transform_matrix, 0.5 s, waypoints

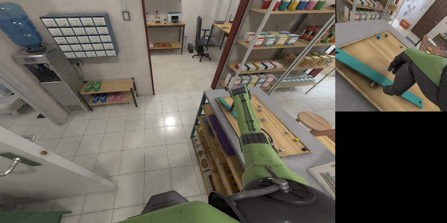R 543 -586 54, 4 0 -100, 14 -99 1, 41, tips 15 19 124, 23 75 126, 6 75 126, -10 40 67. Base. Camera 126 -17 623, 65 -14 -75, -21 -98 0
matrix: 0.989 0.144 0.040 0.543 0.144 -0.990 -0.005 -0.586 0.039 0.010 -0.999 0.054; gripper: 0.041; thumb: 0.015 0.019 0.124; index: 0.023 0.075 0.126; middle: 0.006 0.075 0.126; ring: -0.010 0.040 0.067
base: 0.000 0.000 0.000

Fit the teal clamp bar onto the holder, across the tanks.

matrix: 0.988 0.144 0.057 0.544 0.144 -0.990 0.002 -0.586 0.056 0.006 -0.998 0.027; thumb: 0.015 0.018 0.124; index: 0.023 0.074 0.125
